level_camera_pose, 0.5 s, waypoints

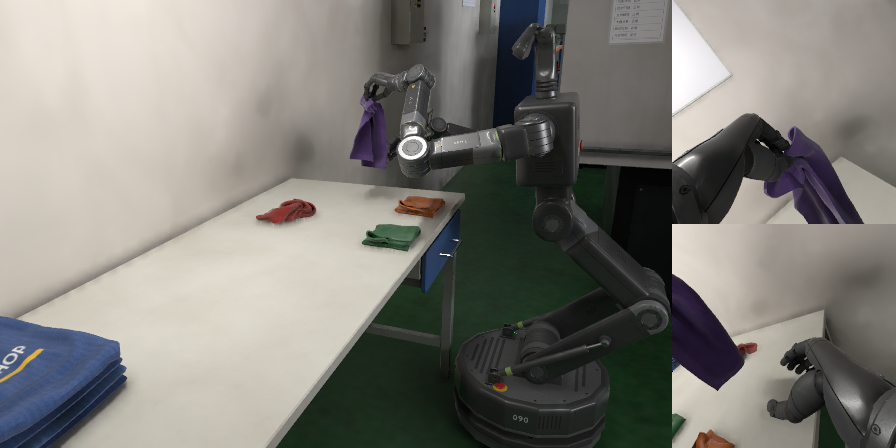R 225 464 2131, -37 42 -82, -91 0 41, 56, tips 15 11 124, 21 82 125, 4 82 125, -13 83 122, -27 85 109. L 121 234 1965, -49 74 46, 54 67 -51, 0, tips 15 -41 124, 22 -56 127, 3 -57 125, -12 -49 121, -28 -50 109. Base. Camera 1405, -1 33 94, 100 3 0
R556616783463542418409500541056t500500500i500500500m500500500r500500500l500500500 L530558741451574546554567449000t500500500i500500500m500500500r500500500l500500500 B500500500

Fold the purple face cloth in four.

R556616783463543418409500541056 L530559741t506462477i497527487m501510495
